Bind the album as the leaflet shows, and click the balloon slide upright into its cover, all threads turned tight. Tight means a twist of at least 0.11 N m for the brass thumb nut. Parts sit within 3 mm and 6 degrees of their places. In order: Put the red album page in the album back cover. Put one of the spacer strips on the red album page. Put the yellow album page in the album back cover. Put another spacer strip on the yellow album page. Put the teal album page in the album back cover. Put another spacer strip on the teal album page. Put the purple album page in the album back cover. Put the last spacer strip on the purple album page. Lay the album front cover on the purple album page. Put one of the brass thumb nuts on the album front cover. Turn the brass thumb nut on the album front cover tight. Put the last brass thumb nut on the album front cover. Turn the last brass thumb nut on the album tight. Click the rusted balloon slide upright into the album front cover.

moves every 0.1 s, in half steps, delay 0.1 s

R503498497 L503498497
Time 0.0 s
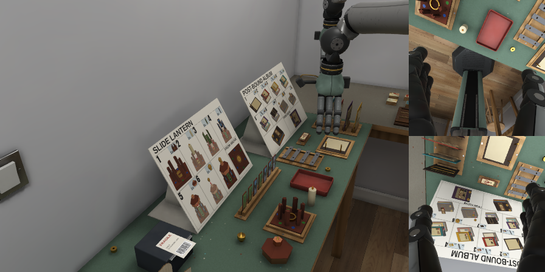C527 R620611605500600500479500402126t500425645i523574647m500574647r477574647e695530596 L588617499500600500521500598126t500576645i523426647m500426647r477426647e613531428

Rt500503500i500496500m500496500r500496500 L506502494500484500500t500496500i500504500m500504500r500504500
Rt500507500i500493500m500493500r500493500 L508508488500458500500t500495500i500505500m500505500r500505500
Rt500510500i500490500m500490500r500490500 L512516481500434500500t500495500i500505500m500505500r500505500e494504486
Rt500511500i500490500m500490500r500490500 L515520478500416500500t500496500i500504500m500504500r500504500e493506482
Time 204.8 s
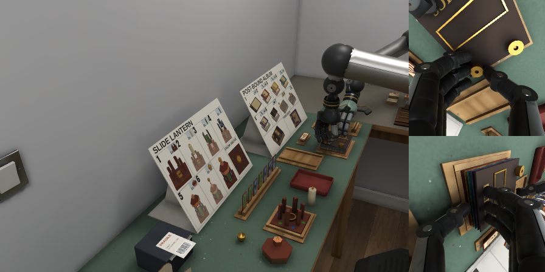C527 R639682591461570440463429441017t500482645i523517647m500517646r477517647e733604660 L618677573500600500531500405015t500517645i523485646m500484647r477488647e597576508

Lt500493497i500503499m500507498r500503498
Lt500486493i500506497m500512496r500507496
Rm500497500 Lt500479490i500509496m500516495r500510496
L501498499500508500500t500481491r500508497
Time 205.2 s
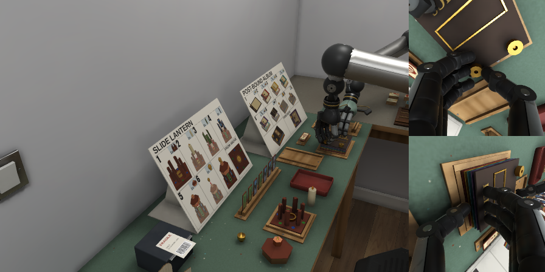C527 R639682591462570440463429441017t500482645i523517647m500517646r477517646e733604660 L618677572500600500531500405012t500514643i523492644m500484647r477494644e597576508

L500498500500546500500m500517494e506482506
L499498501500588500500t500483492i500503499m500519493r500503499
Rr500499500 L501498501500606500500t500483492m500520493
Rm500498500 L501500501501610499500e513474512
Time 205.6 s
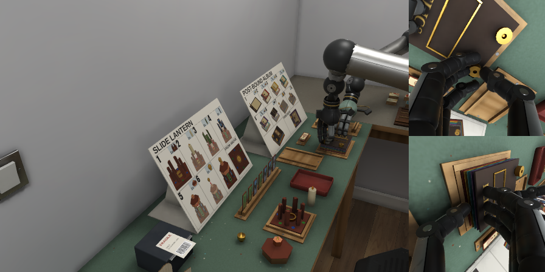C527 R639682591461570440463429441017t500482645i523517647m500517646r477516646e733603660 L618677572500600500478500402012t500513643i523497642m500483647r477499642e598572510

L501500501501612499500m500519493
L503500500500612500500t500484492
L504500498500612500500t500485493i500499501r500500501e519470515
L504500498500614500500m500518494r500499501
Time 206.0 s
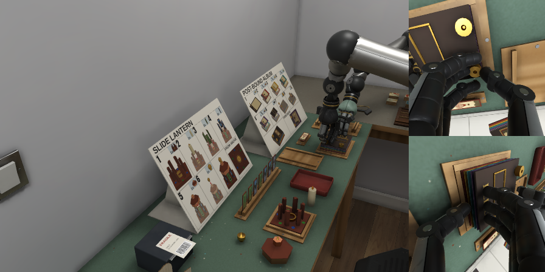C527 R639682591461570440463429441017t500482645i523517647m500517647r477517646e733603660 L617677573500600500414500449012t500513643i523497642m500484647r477500642e601565511

L504502498500614500500
Rr500499500 L506502497499614499500t500486494i500499500m500517494e520472517
L504502496499612499500t500487494m500516494r500499500
L504502496500612500500t500488495i500498501r500498501e514484511
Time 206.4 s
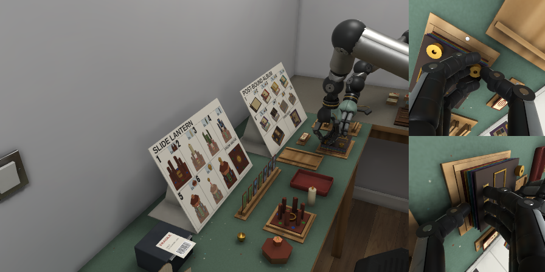C527 R639682591462570440463429441017t500482645i523517647m500517647r477517647e733603660 L617677573500600500405500530012t500513644i523496643m500484647r477499643e605559514

Rr500499500 L506502494500612500500e507490504
L504502493500614500500e504498504
L503502494499614499500m500515495e503500506
Ri500496498 L501502493499612499500t500488495e499504501
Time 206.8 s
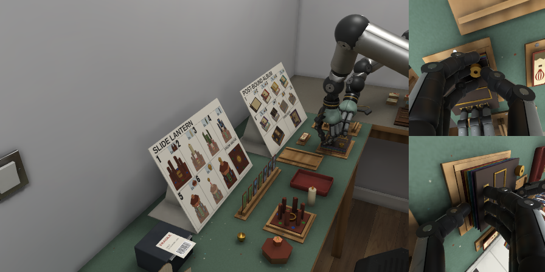C527 R639682591461570440463429441017t500482645i523517647m500517647r477517647e733604660 L618678573500600500457500591012t500514644i523494644m500484647r477497644e607558515

L501502493500612500500i500499500m500514495r500499500e499502501
L501500493500612500500t500489495e497504500
L500502492500612500500e497506500
L498502493500612500500i500499500e501502501
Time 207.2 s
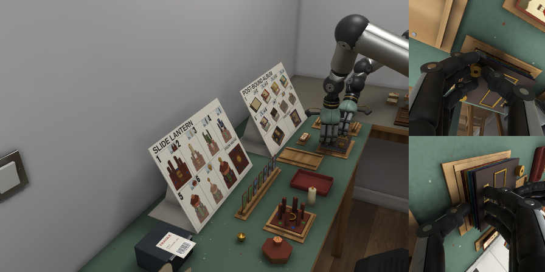C527 R639682591461570440463429441017t500482645i523517646m500517647r477517647e733603660 L618678573500600500538500592012t500514644i523494644m500485647r477497644e606558515

L498500493500612500500e501500501
L498500493500612500500t500486494i500501500m500514495r500501500e503498503
Ri500496500m500497499 L497502494500610500500t500485494m500515495e499504501
L497502494500606500500t500485493i500502499r500502499
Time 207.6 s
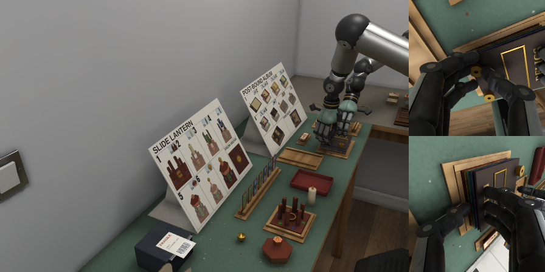C527 R639682591461570440463429441017t500482645i523517646m500517647r477517647e733603660 L618678573500600500594500534012t500514644i523494644m500485647r477497644e607558515

L497500494500566500500
L496500496500524500500t500486494r500501500
L496502496t500487495i500499501r500499501
hold
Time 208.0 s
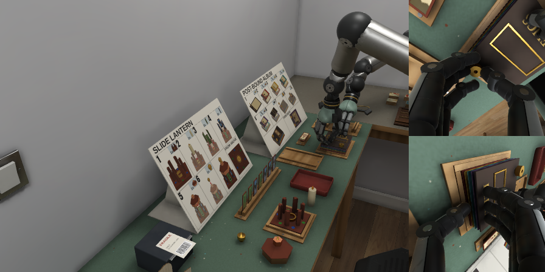C527 R639682591462570440463429441017t500482645i523517647m500517647r477517647e733603660 L618678573500600500600500505012t500514644i523495643m500484647r477498643e608556516

hold
R503500497 L496502496500492500500t500490496m500511496
R503496497i500497499 L497500494500480500500t500497499m500504499
R501496496i500497499 L497500494500450500500t500500499m500499500
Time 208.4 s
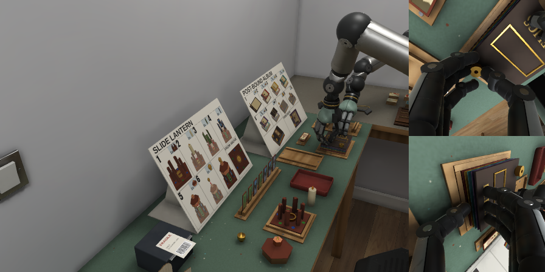C527 R639682591462570440462429441016t500482645i523516647m500516646r477517647e733603660 L618677573500600500599500512013t500515645i523494644m500485647r477497644e607557515

Rr500500499 L498500496500420500500t500501500
Rr500501500 L498500496499406501500i500499500m500499500r500499500
R501498499i500499500m500501500r500501500 L498498496499404501500i500498500m500499500r500498500
L499498499501404501500t500501500i500496500m500497500r500496500
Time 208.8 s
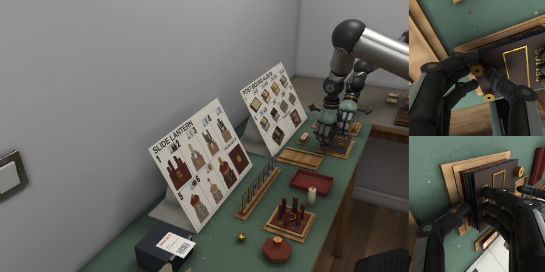C527 R639681591462571440462429440015t500482645i523515646m500515646r477517646e733603660 L618677572501600500572500569017t500518645i523493644m500483648r477497644e603562513

Ri500501500m500502500 L499498499501408501500t500505499i500491501m500495500r500490501
L500498497500444500500t500506499i500490501m500496499r500487502
Ri500502500 Lt500506499i500491502m500498499r500488502
Lt500503500r500492502
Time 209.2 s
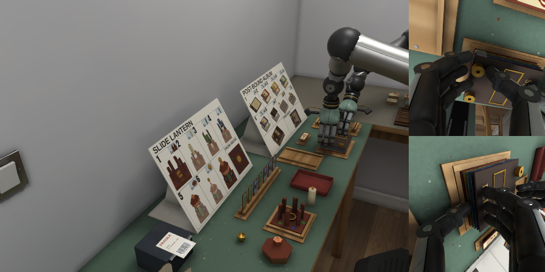C527 R639681591462571440462429440017t500482645i523516646m500517646r477517646e733603660 L617677573500600500536500593026t500523644i523484645m500479647r477485645e601566511

Lt500500501i500496501r500495501
L500500497500500500500i500500501m500502500r500500501
Lt500496500i500504500m500505500r500504500
Lt500493500
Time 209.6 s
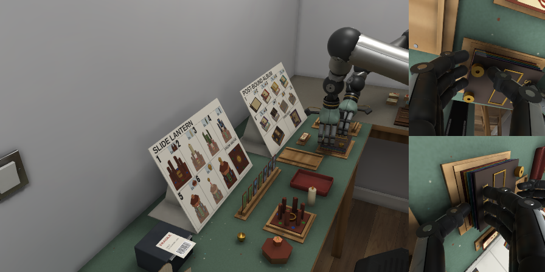C527 R640681591462571440462429440017t500482645i523517646m500517646r477517646e733603660 L617677573500600500536500593024t500523645i523482647m500481647r477482647e601566511

Lt500495500i500505500m500505500r500505500
Lt500495500i500504500m500505500r500504500
Lt500498499i500501500m500501500r500501500
Lt500491496i500503498m500504498r500503498
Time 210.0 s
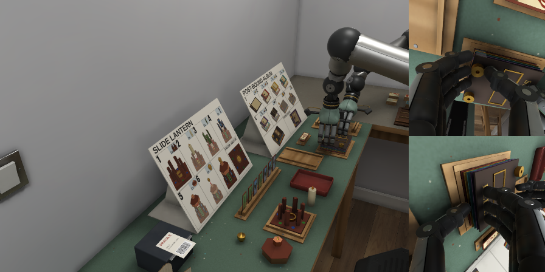C527 R640681591462571440462429440017t500482645i523517646m500517646r477517646e733603660 L617677573500600500536500593016t500519645i523487646m500485647r477487647e601566511

Lt500483492i500507497m500508496r500507497
L501498496500506500500t500478489i500509496m500511495r500509496
L501498496500538500500t500480491m500512495
L500498494500574500500i500505498m500514495r500505498
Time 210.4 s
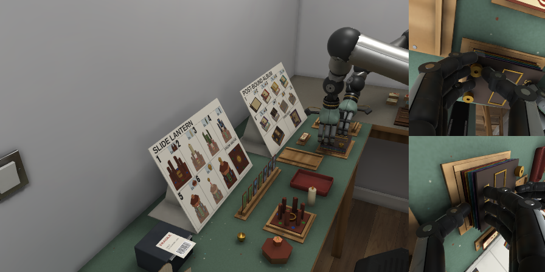C527 R639681591462571440462429440017t500482645i523517646m500517646r477517646e733603660 L618678573500600500547500588012t500514643i523494643m500484646r477495643e602565512

L500498494500590500500m500516494
L498500496500592500500i500502500m500517494r500502500
L498500496500594500500t500484493e520476517
L497502494500588500500m500518493r500501500
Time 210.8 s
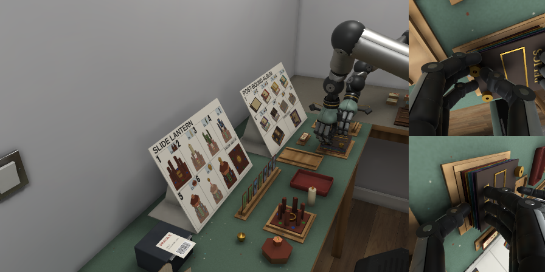C527 R640681591462571440462429440017t500482645i523517646m500517646r477517646e733603660 L618678573500600500592500540012t500512643i523497642m500483647r477497642e605560514

L497502494501558501500i500501500m500519493r500501500
hold
L496500496500504500500
hold
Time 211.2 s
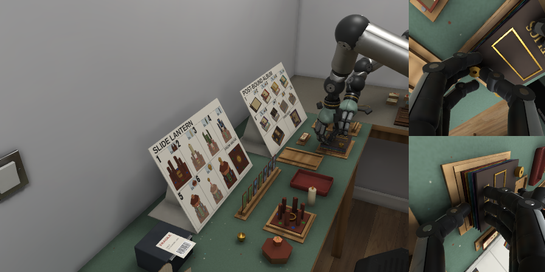C527 R640681591462571440462429440017t500482645i523517646m500517646r477517646e733603660 L618678573500600500599500516012t500513643i523498642m500483647r477498642e606558515

hold
hold
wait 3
Lt500485494
hold
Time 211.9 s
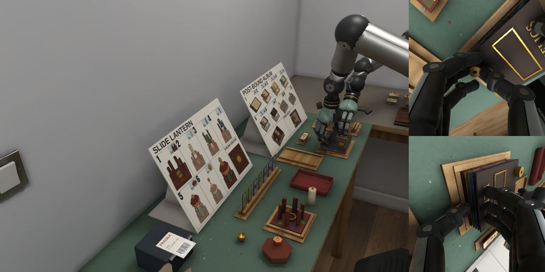C527 R640681591462571440462429440017t500482645i523517646m500517646r477517646e733603660 L618678573500600500599500516012t500513644i523498642m500483647r477498642e606558515

hold
hold
L497502497500534500500t500486494i500499501m500518493r500499501
L497502497500560500500t500487494m500517493
L497502497500546500500t500488495i500498501r500498501
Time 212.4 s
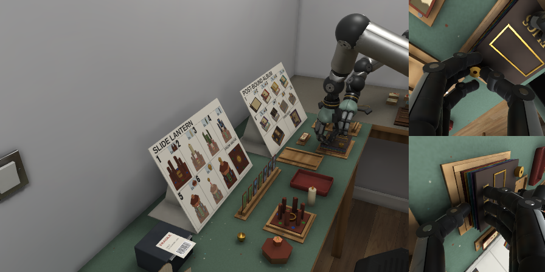C527 R640681591462571440462429440017t500482645i523517646m500517646r477517646e733603660 L618678573500600500600500494012t500513644i523497643m500483647r477497643e608556516

L497502494t500488495
L497502494500504500500t500489495m500516493
Lt500490496i500499500m500516494r500499500
R500494497 Lt500492497m500512496
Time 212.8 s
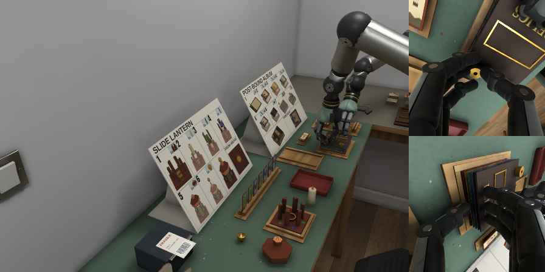C527 R640681591462571440462429440017t500482645i523517646m500517646r477517646e733603660 L618678574500600500599500486012t500514644i523496643m500484647r477496643e608556516

R501480499 L498500493t500497499m500504499
R503462503 L498494493t500499500m500499500
R515452519 L497478494501494501500t500500499
R528450538 L496462499501484501500t500500499i500499500m500499500r500499500
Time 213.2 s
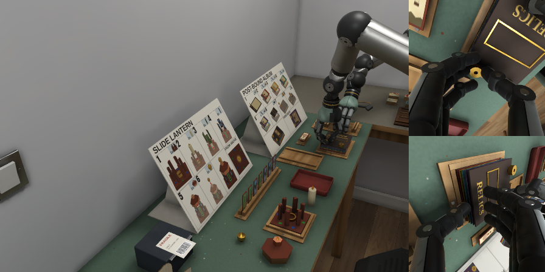C527 R641675593462571440462429440017t500482645i523517646m500517646r477517646e737600660 L618676573500600500599500488015t500515645i523495643m500483647r477496643e608555515

R538458553 L490468510500456500500t500501499i500498500m500498500r500498500
R540466560 L485484522500426500500t500506501i500490502m500495500r500489502
R534476552 L482498527500406500500t500509501i500485503m500493500r500485503
R524482539 L479502527500400500500t500512501i500483503m500491500r500483503e493534516
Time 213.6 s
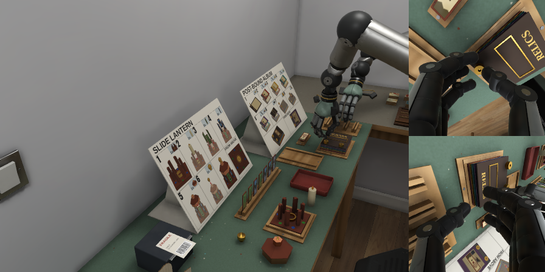C527 R649667605462571441462429440017t500482645i523517646m500517646r477517646e749596659 L615672577500600500593500537022t500518644i523488645m500479647r477488645e606557515

R513488518 L479502527500398500500t500509501i500487502m500494500r500488502
L481500529500396500500m500497500r500492501
L479502527499398501500m500501500r500496500
L479502527499396501500t500501500m500501500
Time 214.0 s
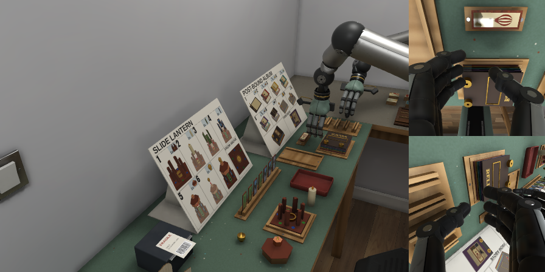C527 R650666608462571441462429440017t500482645i523517646m500517646r477517646e751595659 L610672584500600500541500591035t500527645i523476647m500473647r477476647e605565518

L481502529499396501500
L481500529499398501500
L481500529497398500500
L478500529497398500500
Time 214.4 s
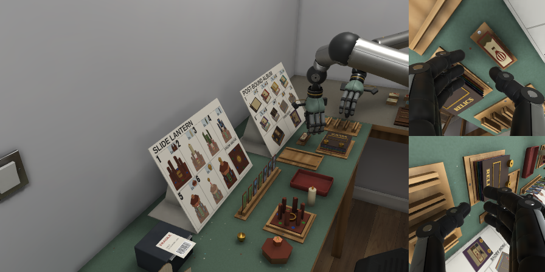C527 R650666608462571441462429440017t500482645i523517646m500517646r477517646e751595659 L605673591501600498466502594035t500527645i523475647m500474647r477475647e606573522

L481502526497404500500
L485504522499416501500e519514526
R500498497 L489512514500440500500e516508521
L493516507500466500500
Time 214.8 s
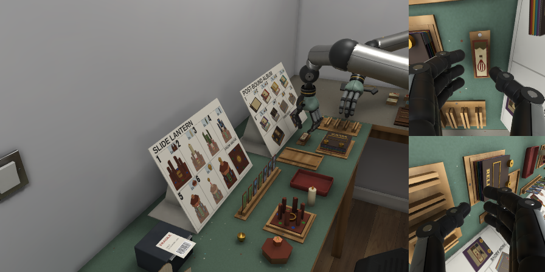C527 R650666608462571440462429440017t500482645i523517646m500517646r477517646e751595659 L602674596503600498418504557035t500527645i523475647m500474647r477475647e609578527

L497514500
L499504499501496501500
hold
hold
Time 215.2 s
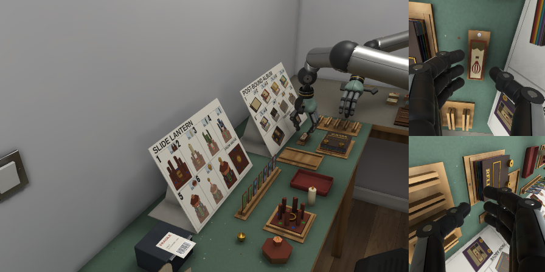C527 R650666608462571440462429440017t500482645i523517646m500517646r477517646e751595659 L601676597503600498414503551035t500527645i523475647m500474647r477475647e609579528

hold
hold
L503516497
L506532497
L506538497
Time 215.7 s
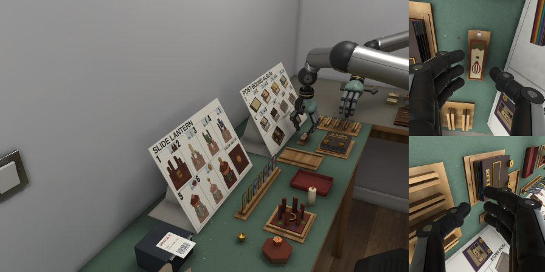C527 R650666608462571440462429440017t500482645i523517646m500517646r477517646e751595659 L601679597503600498414503551035t500527645i523475647m500474647r477475647e609582529

L501530499
L501516499
hold
L501498496
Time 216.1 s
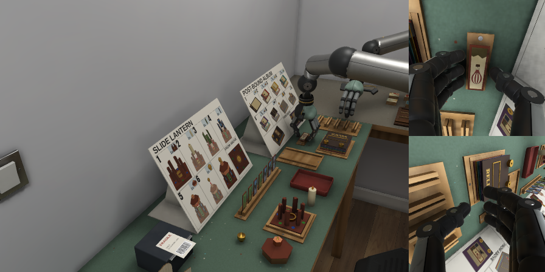C527 R650666608462571440462429440017t500482645i523517646m500517646r477517646e751595659 L602684597503600498414503551035t500527645i523475647m500474647r477475647e610585529

hold
Lt500498500i500502500m500502500r500502500
Lt500495500i500505500m500506500r500505500
Li500505500
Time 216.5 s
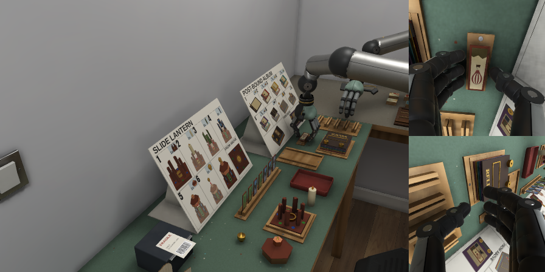C527 R650666608462571440462429440017t500482645i523517646m500517646r477517646e751595659 L602684597503600498414503551034t500526645i523476647m500475647r477475646e609585529

Lt500495500i500505500m500506500r500505500
Lt500495500i500504500m500505500r500505500
Lt500496499i500502499m500502499r500501500
L501494499t500496498i500502499m500502499r500501499
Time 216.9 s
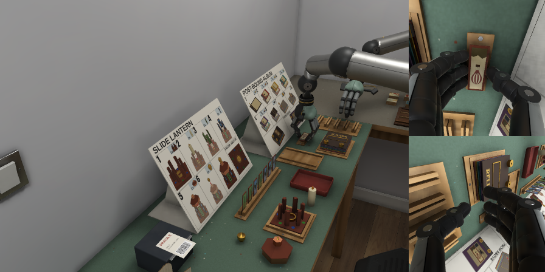C527 R650666608462571440462429440017t500482645i523517646m500517646r477517646e751595659 L602684597503600498414503551023t500522645i523481647m500481647r477481647e609584529

L501472499t500494498i500503499m500503499r500502499
L504448496500496500500r500503499
L514440488500478500500t500495499
L529448481500458500500e488464478
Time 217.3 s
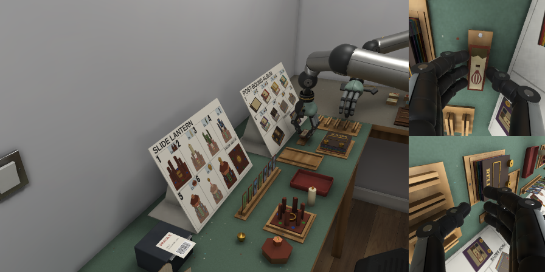C527 R650666608462571440462429440017t500482645i523517646m500517646r477517646e751595659 L602677597503600498413503549022t500521645i523481646m500481647r477480646e608580527

L542468474500436500500e487470476
L552488469500424500500e485486478
L556500468499418499500e482498475
L553500468500416500500e487500482
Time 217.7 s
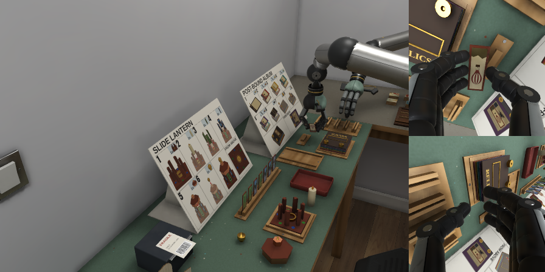C527 R650666608462571440462429440017t500482645i523517646m500517646r477517646e751595659 L612672591503600500400503502022t500521645i523481646m500481647r477481646e604575521

L554500469500416500500e485506481
L554500469501416499500e491498486
L553500468501418499500e493498487
L552502469499420499500e498492496
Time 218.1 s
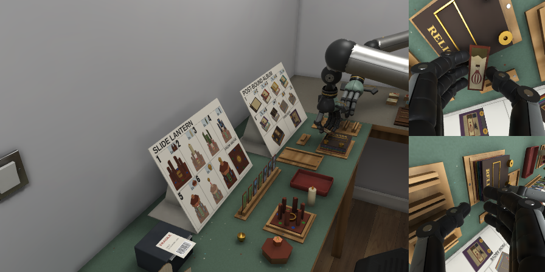C527 R650666608462571440462429440017t500482645i523517646m500517646r477517646e751595659 L623672585502600502418503443022t500521645i523481646m500481647r477481646e602575517

L540506475499438499500e501498501
L527508484500458500500e502508504
L514508491500478500500
L504502496
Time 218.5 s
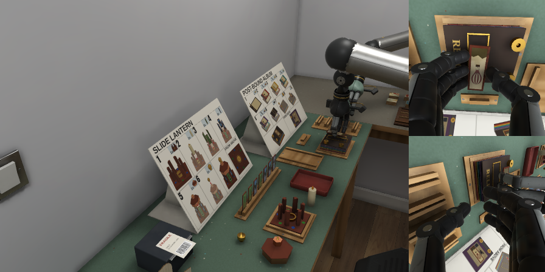C527 R650666608462571440462429440017t500482645i523517646m500517646r477517646e751595659 L631674581501600503448503415022t500521645i523481646m500481647r477481646e602575517

hold
hold
L503506497499500499500
L504516496497500500500
L503516497
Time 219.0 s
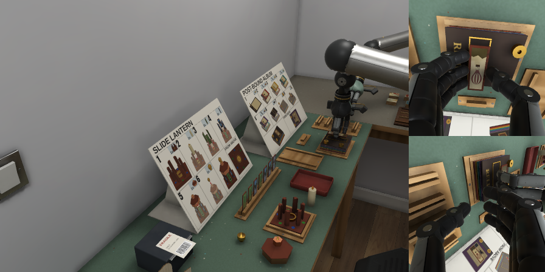C527 R650666608462571440462429440017t500482645i523517646m500517646r477517646e751595659 L631675581502600502449503414022t500521645i523481646m500481647r477481646e602576518

L500512497
L500506497
hold
hold
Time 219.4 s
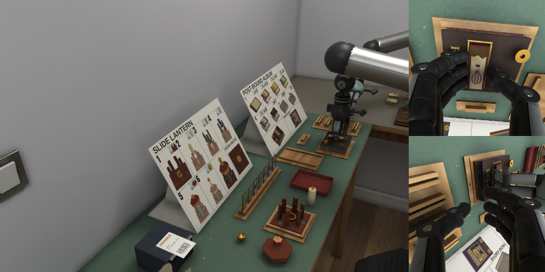C527 R650666608462571440462429440017t500482645i523517646m500517646r477517646e751595659 L631677581502600501449502414022t500521645i523481646m500481647r477481646e602577518

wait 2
Lt500496499i500502500r500502500
Lt500499500i500501500m500501500r500501500
Lt500501500i500499500m500499500r500499500
hold
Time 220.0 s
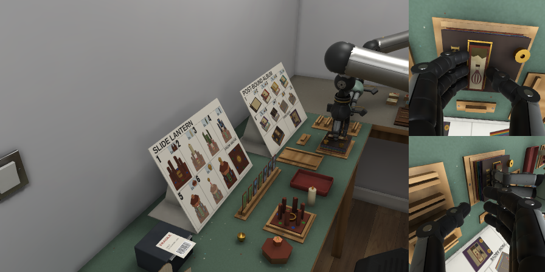C527 R650666608462571440462429440017t500482645i523517646m500517646r477517646e751595659 L631677581502600501448502414024t500522645i523480647m500480647r477480647e602577518

Lt500501500i500499500m500499500r500499500
Lt500502500i500499500m500499500r500499500
Lt500504500i500497500m500497500r500497500
Lm500496500
Lt500504500m500497500r500499500
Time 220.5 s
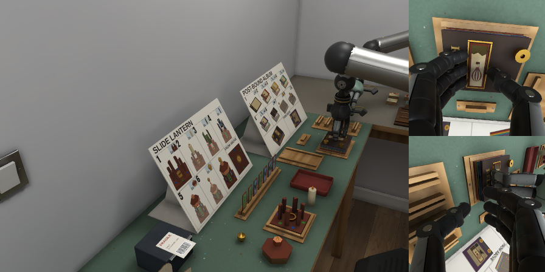C527 R650666608462571440462429440017t500482645i523517646m500517646r477517646e751595659 L631677581502600501448502414029t500524645i523478647m500478647r477477647e602577518

hold
L501498496
L498490490499500501500
L491484483497500503500t500500499
L488488478t500499500
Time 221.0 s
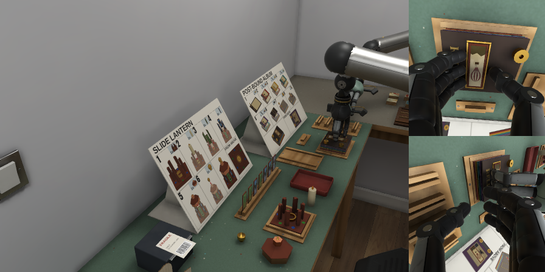C527 R650666608462571440462429440017t500482645i523517646m500517646r477517646e751595659 L631676580501600501448501414033t500527645i523477647m500476647r477477647e602576517

L488496475r500499500
L493500482
Lt500499500
hold
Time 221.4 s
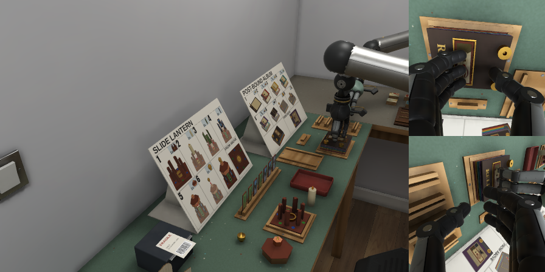C527 R650666608462571440462429440017t500482645i523517646m500517646r477517646e751595659 L629676576500600500448500414032t500526645i523477647m500476647r477477647e600576515

L501498499
L501500499
L500506497
L500514497
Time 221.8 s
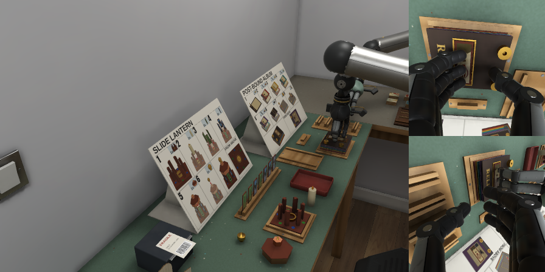C527 R650666608462571440462429440017t500482645i523517646m500517646r477517646e751595659 L629676576500600500448500414031t500526645i523477647m500476647r477477647e600576515

L501514499
L500516497i500499500
L500522497
L498524496i500497501r500498501
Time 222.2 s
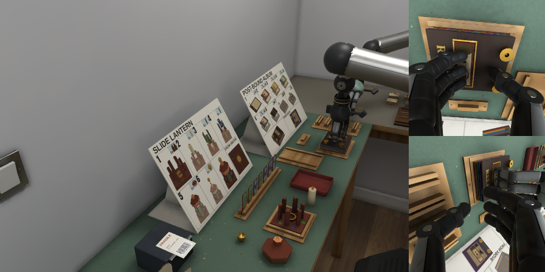C527 R650666608462571441462429440017t500482645i523517646m500517646r477517646e751595659 L629677577501600501448501414029t500526645i523479646m500478646r477478646e600577515

Lm500497502
Li500495502m500496502r500495502
Li500494503m500495503r500495503
Li500493503m500495503r500494503
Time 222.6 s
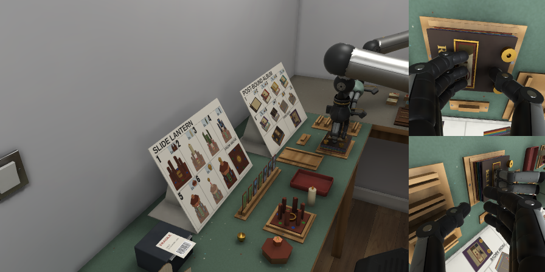C527 R650666608462571441462429440017t500482645i523517646m500517646r477517646e751595659 L629678577501600502448502414028t500525645i523479645m500479645r477479645e600578514

L500516494t500503500i500490503m500491503r500491503
L498496493t500506501i500485503m500486503r500486503
L501470496t500509500i500480502m500481502r500481502e512468508
L509436503t500511500i500481500m500481500r500479500e523432511
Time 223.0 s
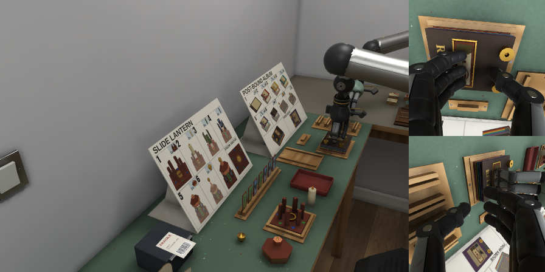C527 R650666608462571440462429440017t500482645i523517646m500517646r477517646e751595659 L629676576501600501448501414040t500528645i523470648m500471648r477471648e600575514

L514414505t500510500i500493499m500492499r500492499e524424504
L516422504i500500499m500499499r500499499
L511446503m500503499r500504499
L504472501
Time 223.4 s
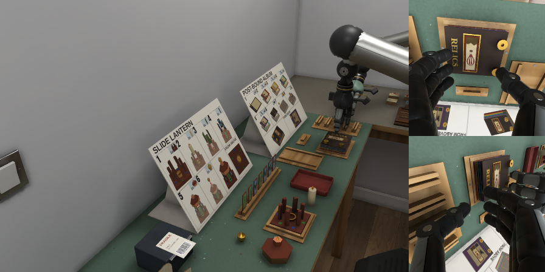C527 R651666608462571440462429440017t500482645i523517646m500517646r477517646e751595659 L631661578500600500448500414060t500538645i523460647m500460647r477459647e604562514

hold
Li500501500
L501498499
hold
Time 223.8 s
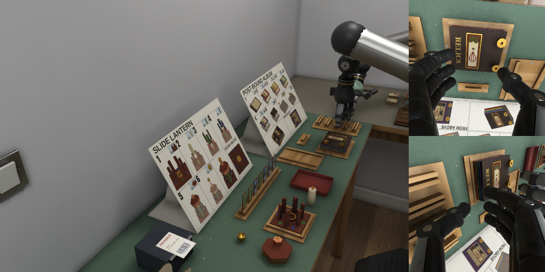C527 R650666608462571440462429440017t500482645i523517646m500517646r477517646e751595659 L631659578500600500448500414060t500539645i523461647m500461646r477461646e604562514

hold
hold
hold
hold
